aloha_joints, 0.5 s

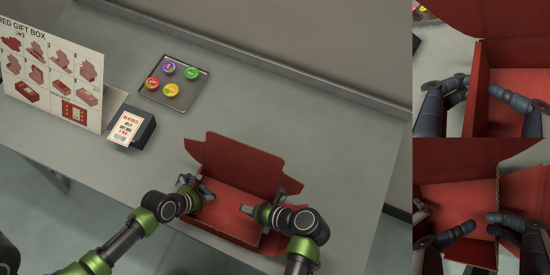R joints -1 -4 92 54 -84 81, 461 -91 64, 15 24 -96, 7 -97 -23, 14, tips 0 -16 129, 12 14 130, -12 15 131. L joints -15 -13 90 32 -37 67, 498 126 21, 69 19 -70, 3 -97 -24, 10, tips 0 19 126, 12 -10 130, -12 -7 129. Torso joints 763. Base. Camera 145 -101 1147, 40 21 -89, 42 -91 -2
[-0.259, -0.235, 1.564, 0.555, -0.649, 1.162, 0.08, 0.000, 0.019, 0.126, 0.012, -0.010, 0.130, -0.012, -0.007, 0.129, -0.019, -0.068, 1.609, 0.947, -1.464, 1.406, 0.11, 0.000, -0.016, 0.129, 0.012, 0.014, 0.130, -0.012, 0.015, 0.131, 0.763, 0.000, 0.000, 0.000]

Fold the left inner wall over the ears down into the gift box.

[-0.129, -0.265, 1.572, 0.988, -0.714, 0.839, 0.00, 0.000, 0.003, 0.116, 0.012, 0.008, 0.119, -0.012, 0.009, 0.119, -0.017, -0.072, 1.599, 0.954, -1.459, 1.399, 0.14, 0.000, -0.017, 0.129, 0.012, 0.015, 0.132, -0.012, 0.020, 0.135, 0.762, 0.000, 0.000, 0.000]
